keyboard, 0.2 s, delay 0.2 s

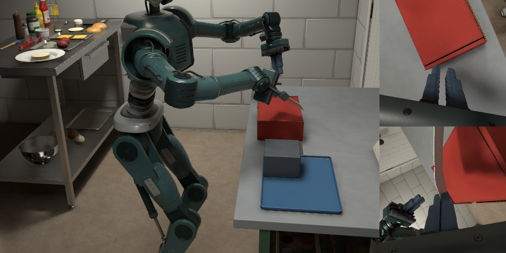R 277 587 1578, 42 51 75, -36 85 -37, 0. L 330 586 1811, 10 90 -43, -63 40 67, 10. Base. Camera 757, -2 41 91, 100 4 0

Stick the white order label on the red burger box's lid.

R> a6 f11 w14 i3 q10 l4 z2 L> d8 f2 s29 q13 j8 z8
